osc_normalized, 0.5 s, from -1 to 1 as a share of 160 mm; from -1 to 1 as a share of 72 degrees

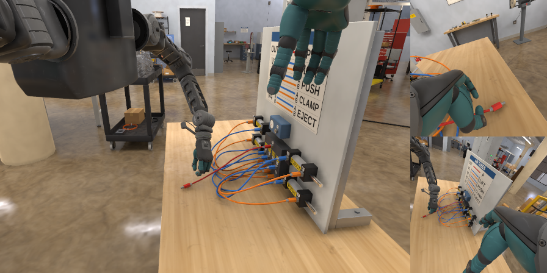R 511 -243 513, -17 7 -98, 39 92 0, 96, tips 15 -12 123, 21 106 124, 4 106 125, -13 107 122. L 240 200 58, -24 -14 -96, -54 84 1, 9, tips 17 -30 107, 18 -65 108, 6 -43 74, -10 -41 66. Base. Camera 478 -629 575, -22 90 -38, 97 24 0

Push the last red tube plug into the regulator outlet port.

[0.000, 0.000, 0.000, 0.000, 0.000, 0.000, -1.00, 0.000, 0.000, 0.000, 0.000, 0.000, 0.000, 0.000, 0.000, 0.000, 0.000, 0.000, 0.000, -0.025, -0.010, -0.127, -0.009, -0.005, 0.037, 0.82, 0.000, 0.000, 0.000, 0.000, 0.000, 0.000, 0.000, 0.000, 0.000, 0.000, 0.000, 0.000, 0.000, 0.000, 0.000]
